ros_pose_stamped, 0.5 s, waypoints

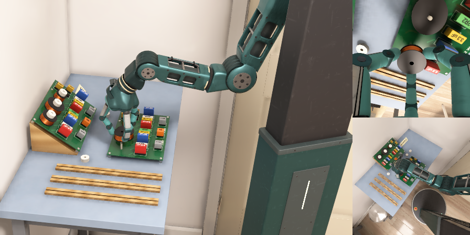R 195 423 75, 0 -1 -100, -48 -88 1, 41, tips 0 -28 152, 26 15 152, -25 15 152. Base. Camera -1089 795 949, 79 -33 -52, -35 -93 7
pose: {position: {x: 0.1953, y: 0.4227, z: 0.0752}, orientation: {x: 0.968, y: -0.249, z: 0.001, w: 0.003}}
gripper: {position: 0.0414}
thumb: {thumb_x: 0.0000, thumb_y: -0.0282, thumb_z: 0.1520}
index: {index_x: 0.0257, index_y: 0.0149, index_z: 0.1518}
middle: {middle_x: -0.0252, middle_y: 0.0146, middle_z: 0.1518}
base: {forward: 0.0000, left: 0.0000, turn_left: 0.000}

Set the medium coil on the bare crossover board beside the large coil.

pose: {position: {x: 0.1949, y: 0.4243, z: 0.0668}, orientation: {x: 0.969, y: -0.248, z: -0.001, w: 0.002}}
gripper: {position: 0.0265}
thumb: {thumb_x: 0.0000, thumb_y: -0.0090, thumb_z: 0.1438}
index: {index_x: 0.0013, index_y: 0.0007, index_z: 0.1393}
middle: {middle_x: -0.0016, middle_y: 0.0011, middle_z: 0.1397}
